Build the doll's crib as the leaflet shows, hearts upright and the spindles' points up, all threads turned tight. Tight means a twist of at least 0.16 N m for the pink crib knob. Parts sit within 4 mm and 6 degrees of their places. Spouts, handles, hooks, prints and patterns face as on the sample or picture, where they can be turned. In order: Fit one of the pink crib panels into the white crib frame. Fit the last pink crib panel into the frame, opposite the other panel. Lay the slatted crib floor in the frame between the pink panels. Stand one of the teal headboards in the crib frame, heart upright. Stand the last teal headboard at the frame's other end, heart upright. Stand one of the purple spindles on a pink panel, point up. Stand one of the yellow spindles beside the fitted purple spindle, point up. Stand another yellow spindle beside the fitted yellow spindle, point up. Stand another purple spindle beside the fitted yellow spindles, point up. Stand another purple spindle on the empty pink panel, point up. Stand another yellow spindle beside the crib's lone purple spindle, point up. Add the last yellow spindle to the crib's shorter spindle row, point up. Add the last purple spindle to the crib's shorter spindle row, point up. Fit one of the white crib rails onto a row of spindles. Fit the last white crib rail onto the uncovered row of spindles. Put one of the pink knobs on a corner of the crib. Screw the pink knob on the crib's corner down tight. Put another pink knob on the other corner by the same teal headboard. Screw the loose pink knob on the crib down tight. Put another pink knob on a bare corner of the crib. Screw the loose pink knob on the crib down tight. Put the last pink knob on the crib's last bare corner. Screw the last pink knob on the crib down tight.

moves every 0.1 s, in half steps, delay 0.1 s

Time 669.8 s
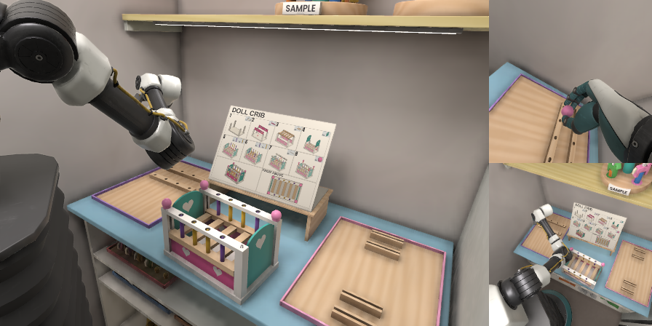C524 R422592511499600502426498567018t515528624i524561625m506562626r490543556l478542551e458565420

B484512444
B482514436
R498500498 B481515429
B480516424
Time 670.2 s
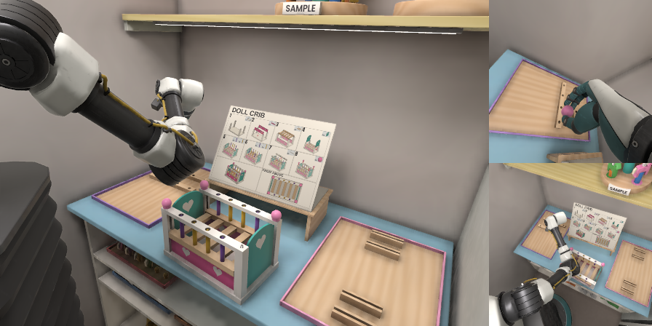C524 R448592492500600502440498580018t515528624i524561625m506562626r490543556l478542551e466565396

B479517421
B478517420
B477518417
B477518416
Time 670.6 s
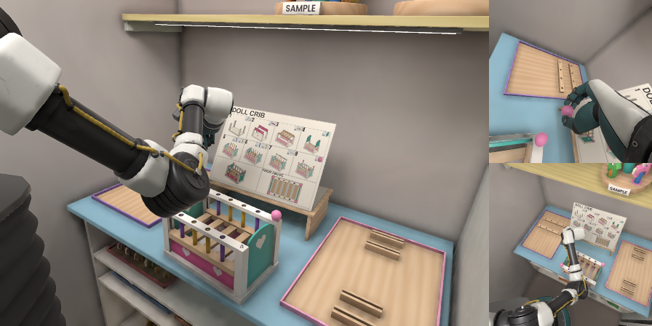C524 R475592461500600502460498592018t515528624i524561625m506562626r490543556l478542551e470565364

B478518418
B479517422
B480516427
B482514432
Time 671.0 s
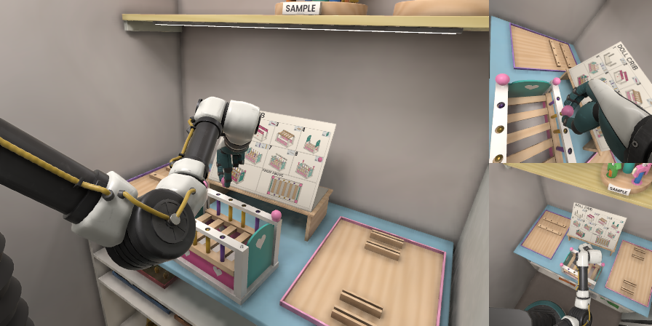C524 R494592425501600502482498598018t515528624i524561625m506562626r490543556l478542551e467565331

B483512439
B485511445
B487510454
B490508463
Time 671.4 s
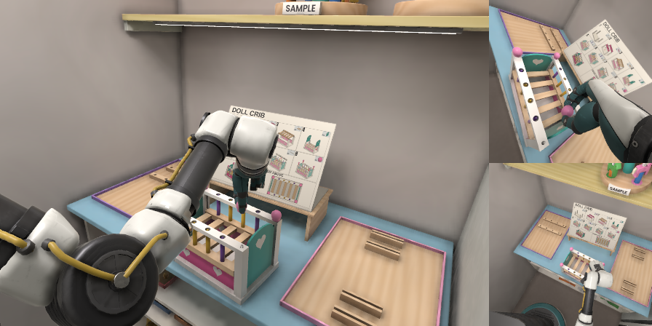C524 R502592397501600502499498600018t515528624i524561625m506562626r490543556l478542551e460565310

B493505474
B496503484
hold
hold
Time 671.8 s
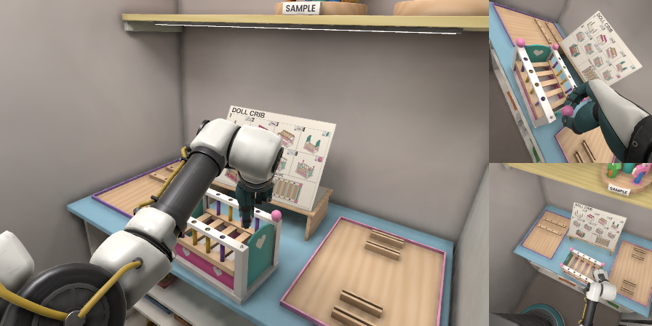C524 R504592388501600502504498600018t515528624i524561625m506562626r490543556l478542551e457565303

hold
hold
hold
R494504498500492500500
R492510494497482501500
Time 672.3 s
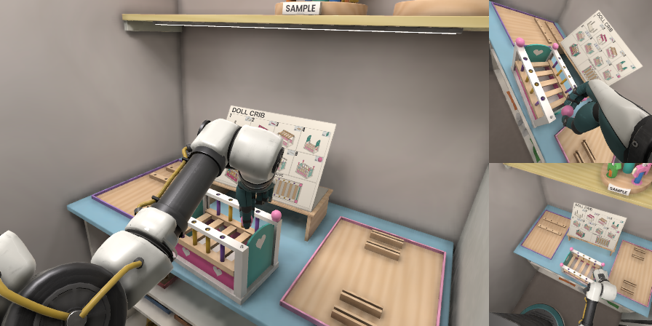C524 R504592389501600502504498600018t515528624i524561625m506562626r490543556l478542551e457565303

R490522493497476501500
R490532493497478501500
R489538495499484502500
R492534497499492502500
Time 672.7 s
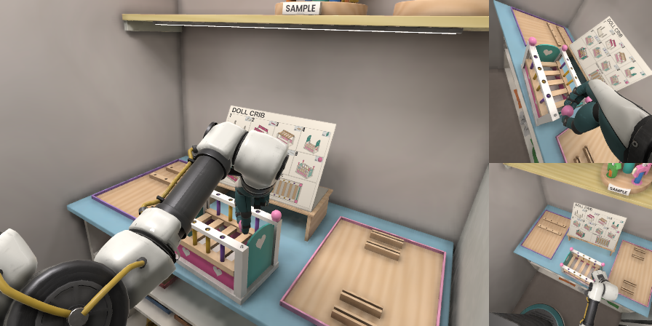C524 R502596387500600500489500599018t515528624i524561625m506562626r490543556l478542551e457565304

R496530499500496500500
R497524501
R497516501
hold
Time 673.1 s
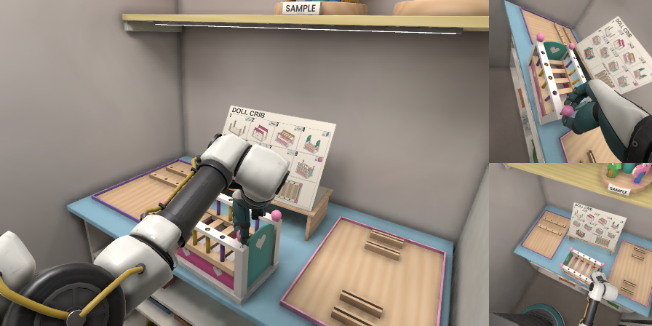C524 R502602387500600500486500599018t515528624i524561625m506562626r490543556l478542551e456566305

hold
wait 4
R498508499
R499512502
R497514501
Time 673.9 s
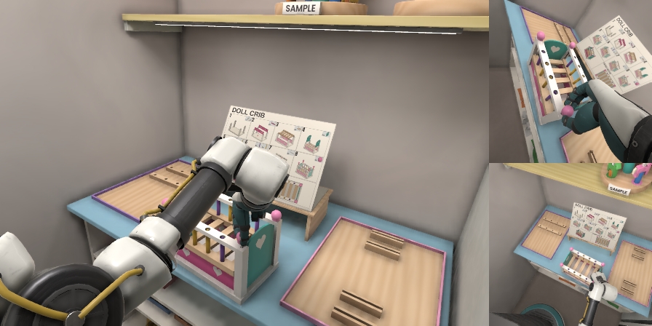C524 R502603387500600500487500599018t515528624i524561625m506562626r490543556l478542551e455566305

R499512502
R498512499
R497510501
hold
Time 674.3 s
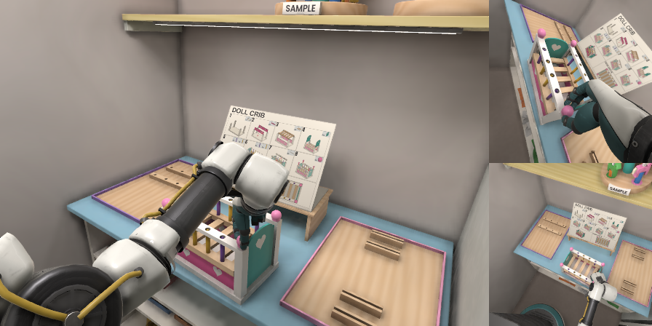C524 R502605387500600500486500599018t515528624i524562625m506562626r490543556l478542551e455567305

hold
R498506499500540500500
R500506500500580500500
R498504499500608500500
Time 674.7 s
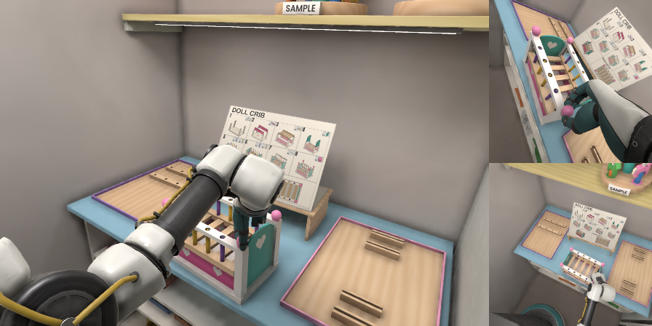C524 R502605387500600500510500599018t515529624i524562625m506562626r490543556l478542551e452570302

R500504500500612500500
R499506502500616500500
R500504500498618499500
R498504499498620499500
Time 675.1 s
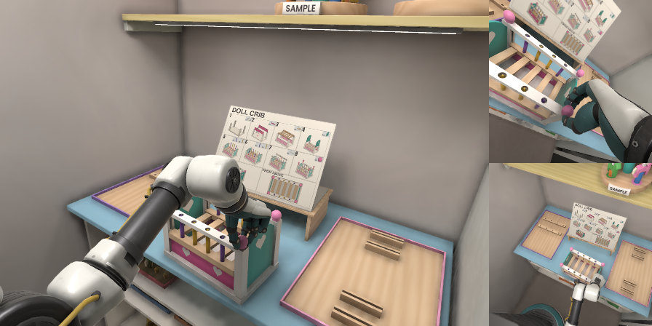C524 R502605387500600500576500565018t515528624i524561625m506562626r490543556l478542551e438579309

R498504499498620499500
R498504499498622499500
R497504501498620499500
R497504501498620499500
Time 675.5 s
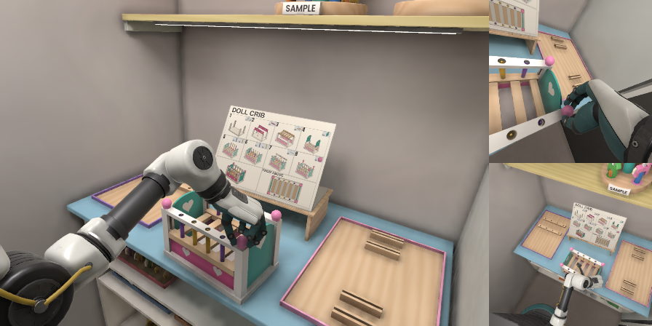C524 R502605387500600501600500491018t515528624i524561625m506562626r490543556l478542551e429579328

R497504501498620499500
R497504501497620501500
R498504499497618501500
R498502499498588499500
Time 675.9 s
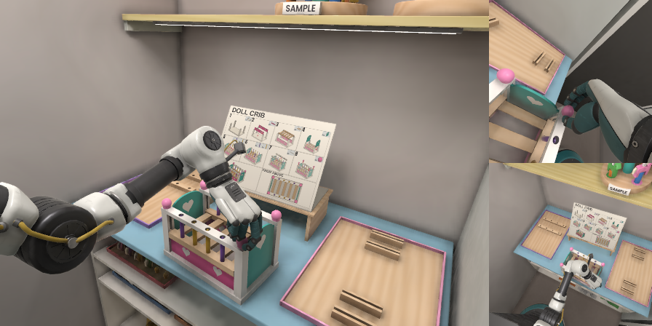C524 R502605387500600500563500423018t514528624i524561625m506562626r490543556l478542551e433566347

R496502499498544499500
hold
hold
R497498501
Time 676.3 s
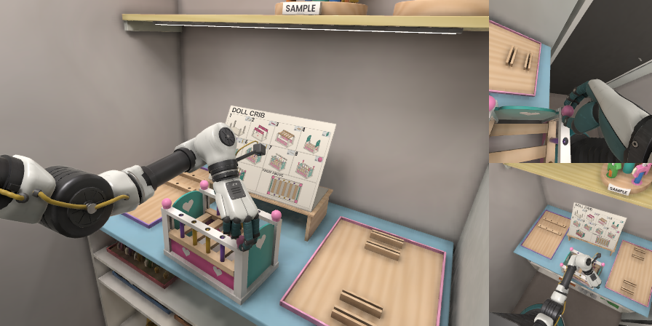C524 R502605387500600500547500412018t514528624i524561625m506562626r490543556l478542551e435561351

R497492501
hold
Rt502515496i498492497m500492496
hold
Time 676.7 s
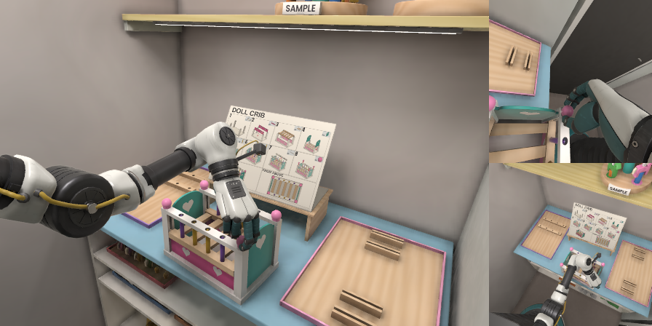C524 R502605387500600500547500412018t514529624i524562625m506562626r490543556l478542551e435561351

hold
R498494499501498498500t501507498i499495499m500496498
R497494501500494500500t499500500i501500500m500500501
R497496501500490500500t500498500i500502500m500502500
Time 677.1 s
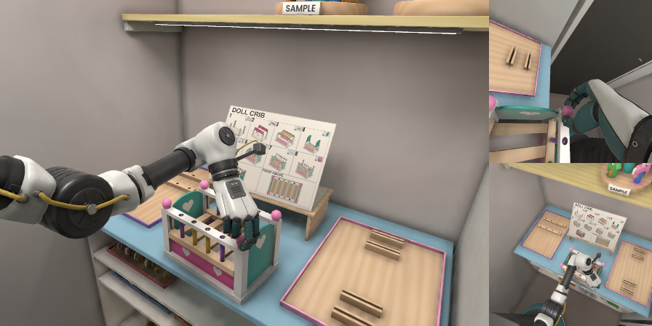C524 R502605387500600500549500413020t514528624i524562626m506563626r490543556l478542551e434562351

R494500501500480500500t500496500i500504500m500504500
R494504501500444500500t500494500i500507500m500507499r500499502l500499501
R496506499500406500500t500497500m500507499r500500504l501498505
R497504498500384500500t501500500i500503500m500504499r500499505l500499504
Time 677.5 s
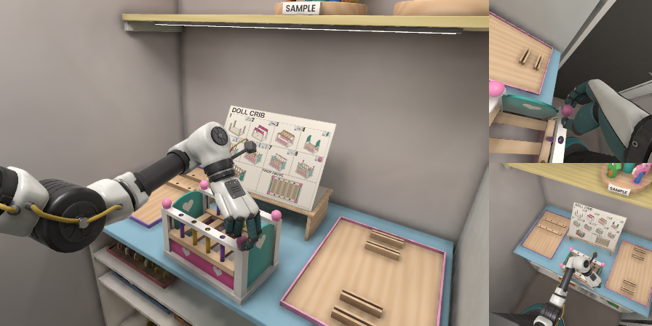C524 R502605388500600500575500434031t514523624i524569626m506570626r490542558l478541552e431569344

R498502496501378498500m500500499r500499503l501498504
R497500498500378500500r500497504l500499504
R498500499500376500500l500499504
R497500501500378500500r500498503
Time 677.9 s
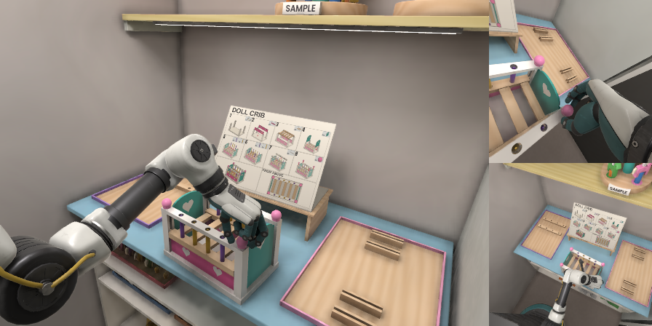C524 R502605387500600499600500509030t515525624i524569626m506570625r490540563l478539558e429580324

R498502499501376498500r500500502
R497502501502378501500l501500501
R497502501502382501500r500501501
R499500502502388501500r500501501
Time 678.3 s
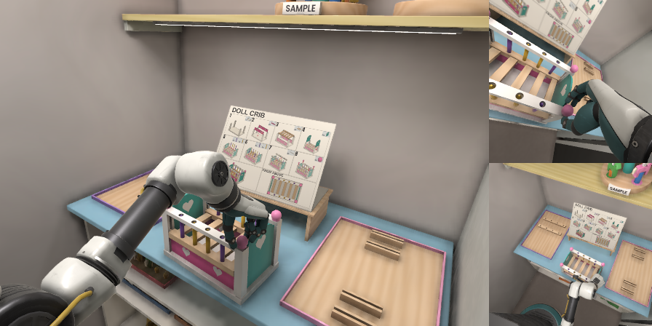C524 R501605387501600499561500579030t515525624i524569626m506570625r490540565l479539559e441577306

R500500500502390501500r500500501
R500500500501394503500
R500500500501396503500
R500500500501394503500
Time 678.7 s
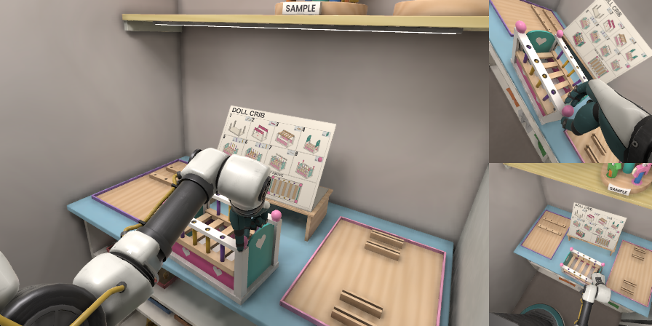C524 R501605387501600499493501600030t515525624i524569626m506570625r490540566l479539559e454568304

R500500500501392503500
R499498502502398501500
R496498502502434501500
R494498501500472500500
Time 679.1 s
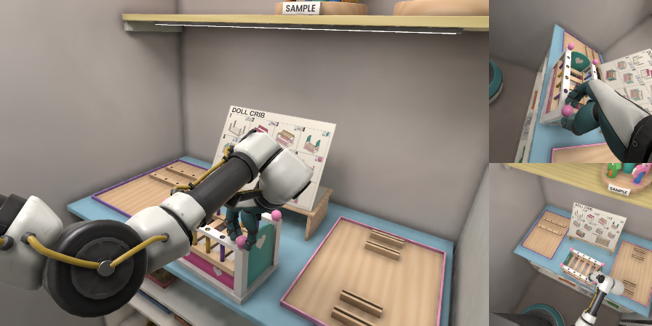C524 R502605388500600501436499577030t515525624i524569626m506570625r490540566l479539559e459559321

R497500498
hold
Ri500498499
Rt500504500i500494499m500496500
R497502501500502500500i500495500
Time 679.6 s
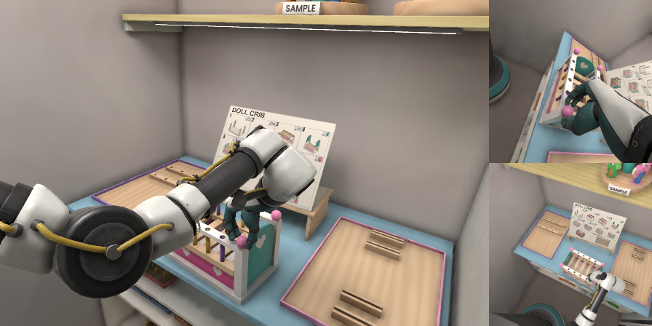C524 R502605387500600500434500575029t515525624i524568625m506570625r490540566l479539559e459559322

R498502499500504500500m500496500
R498502499500506500500t500499500i500496500m500496500
R497500501500510500500i500495500m500496500
R497500501500514500500i500495500m500496500
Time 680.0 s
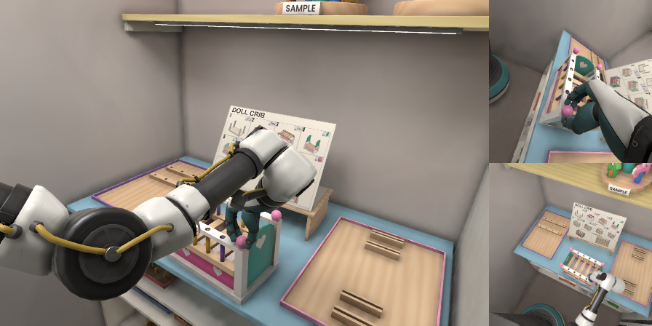C524 R502605387500600500436500577022t515526624i524563625m506564625r490540566l479539559e459560321

R498502499498538499500i500501500m500495500
R499502497498570499500m500498500
R499502497500596500500t501505499i499496499m500499499
R497502498503604499500t501510498i499493498m500496498r500500497l500500498
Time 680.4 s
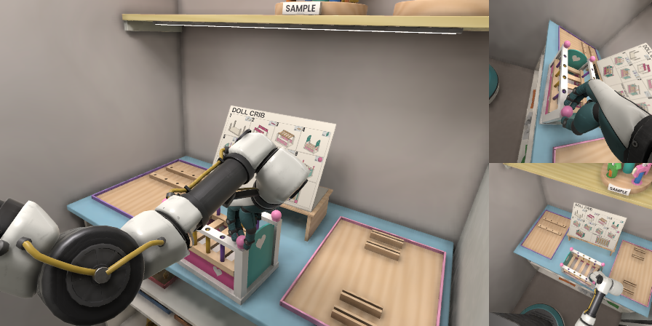C524 R502605387500600499464501593022t515526624i524563626m506563626r490540566l479539559e456565309

R496502499501606498500t501513497i498491498m500494497
R497502501500608500500m500493497r500500497l501500497
R497502501500612500500i498491497r500500497l501501497
R498502499500614500500i499492498r500500497
